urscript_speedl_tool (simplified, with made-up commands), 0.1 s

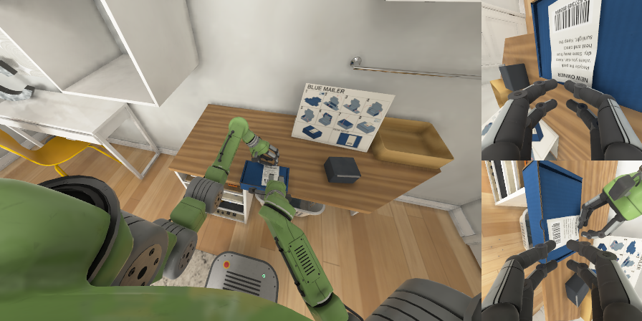R 119 596 312, 15 71 69, 16 -71 69, 15, tips 18 -16 147, 18 15 146, -18 15 146, -18 -15 147. L 138 642 468, 64 76 -14, -73 65 21, 9, tips 18 11 145, 18 -15 147, -18 -15 146, -18 16 147. Base. Camera 726, -3 80 59, 100 3 0

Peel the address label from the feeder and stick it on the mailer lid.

right: speedl(in_tool([0.030, -0.081, 0.006, -0.19, -0.03, 0.04]), a=5)
right: rq_move(222)
right: set_thumb([0.000, 0.000, 0.000])
right: set_index([0.000, 0.000, 0.000])
right: set_middle([0.000, 0.000, 0.000])
right: set_ring([0.000, 0.000, 0.000])
left: speedl(in_tool([0.000, -0.023, -0.024, 0.00, 0.00, 0.00]), a=5)
left: rq_move(189)
left: set_thumb([0.000, 0.000, 0.000])
left: set_index([0.000, 0.000, 0.000])
left: set_middle([0.000, 0.000, 0.000])
left: set_ring([0.000, 0.000, 0.000])
set_base([0.000, 0.000, 0.00])
